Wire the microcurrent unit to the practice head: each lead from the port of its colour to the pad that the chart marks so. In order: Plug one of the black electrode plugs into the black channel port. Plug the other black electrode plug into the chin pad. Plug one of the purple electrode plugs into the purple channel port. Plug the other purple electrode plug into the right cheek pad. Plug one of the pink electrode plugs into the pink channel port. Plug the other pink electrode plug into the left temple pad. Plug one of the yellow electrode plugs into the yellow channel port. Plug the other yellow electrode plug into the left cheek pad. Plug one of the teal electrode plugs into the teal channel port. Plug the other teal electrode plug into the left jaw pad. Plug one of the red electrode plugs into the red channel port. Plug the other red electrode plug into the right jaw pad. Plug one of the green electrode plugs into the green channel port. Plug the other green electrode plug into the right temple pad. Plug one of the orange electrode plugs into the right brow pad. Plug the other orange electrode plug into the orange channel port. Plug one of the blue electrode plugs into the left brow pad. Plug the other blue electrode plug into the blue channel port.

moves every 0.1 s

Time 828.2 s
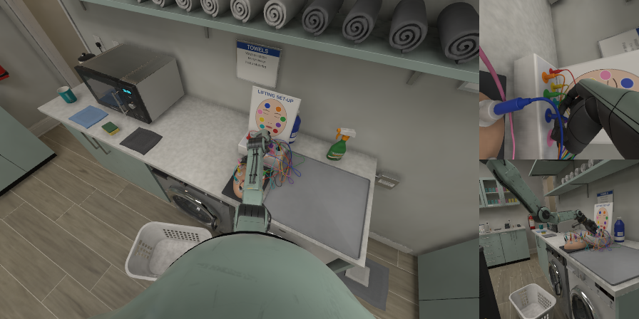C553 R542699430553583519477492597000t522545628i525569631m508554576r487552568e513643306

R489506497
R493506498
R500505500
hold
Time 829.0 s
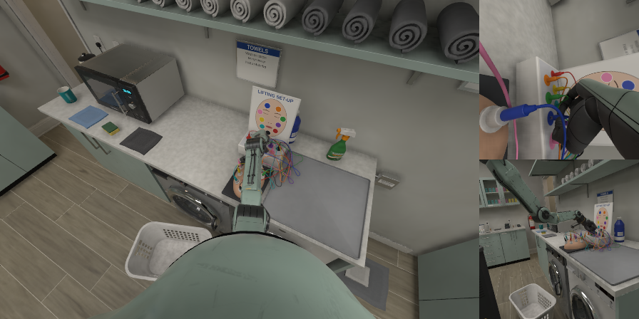C552 R540700430553583519477492597000t521545628i525569632m508554576r487552568e512643306

Ri505476484
R499509498t505523486
R499513498
R499517497
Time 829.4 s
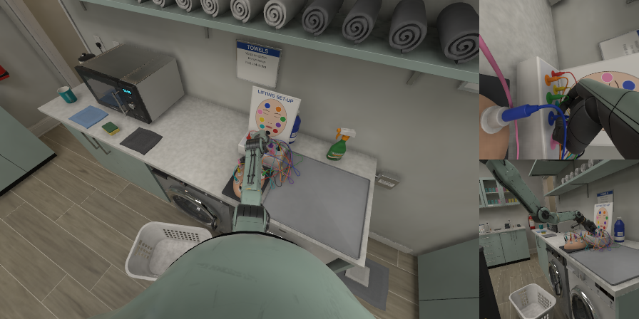C552 R539701431553582520477492597000t520546628i524570632m508554576r487552568e512643306

R499517497
R499517496
hold
hold
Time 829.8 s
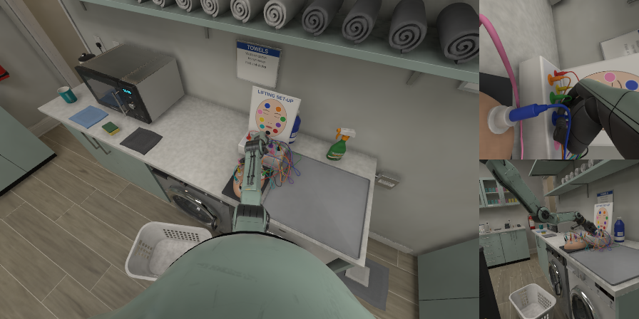C552 R539703431553582520477491597000t519546627i524570632m508554576r487552568e512643306

hold
R500506498
R500501499
R501499499
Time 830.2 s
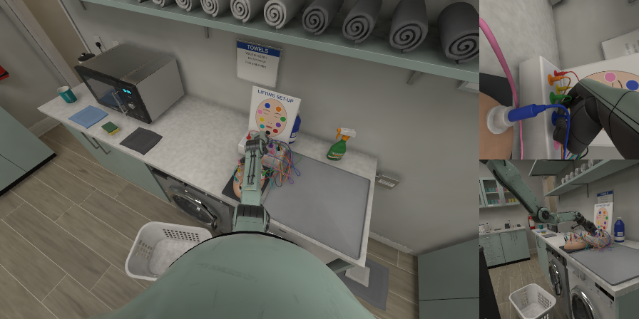C553 R539702430553583519477492597000t519546628i524570632m508554576r487552568e512643305

R501498499
R500498499
hold
hold
R500499499t506520488i505477484m500500501
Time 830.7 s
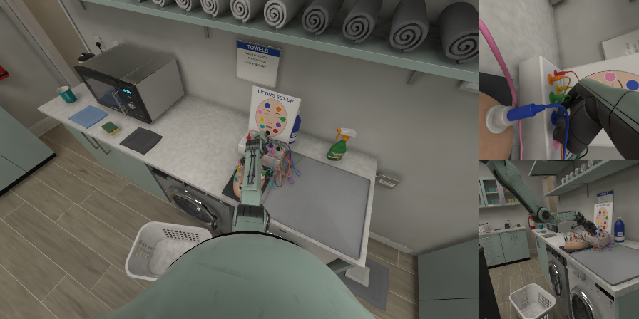C553 R540702430553583519477493597000t520546628i524570632m508554576r487552568e512643305

R500500499t504510494i503487491m500499506r500498505
R500501499t503498499i501499496m500498509r500497509
R499499499t502494501i499504498m500500508r500500508
R499488499t502493502m500501509r500499507
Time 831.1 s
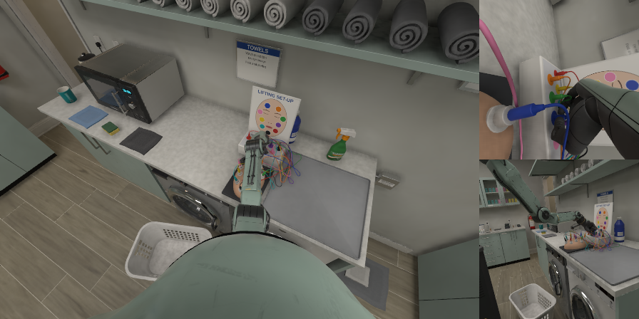C553 R539702429553583519477493597001t522543628i524572630m508553584r487550576e512643305

R501475498i499503500m500501510
R504465492499499504500t500498500m500500506
R507463482497499509500i500499500m500500501
R512468470496498512500i500499500m500500498
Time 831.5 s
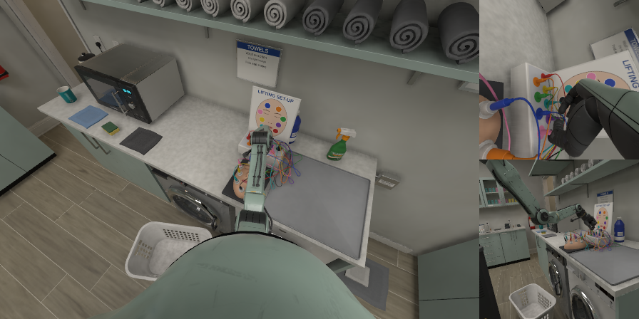C553 R541687424545587518476493597005t522539628i524574631m508553591r487548579e514645302

R515475461495498513500
R516481456495498514500
R517484455495498515500
R517487455494499515500
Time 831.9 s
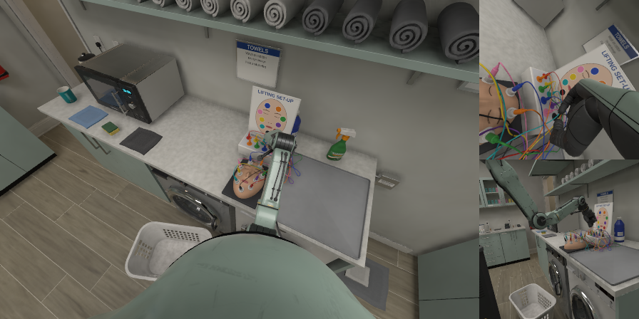C553 R547679404525596513474494596005t522539628i524573631m508553590r487548580e520650292

R517488455494499515500
R518489454494498514500
R518490454494498514500
R518491453494498515500
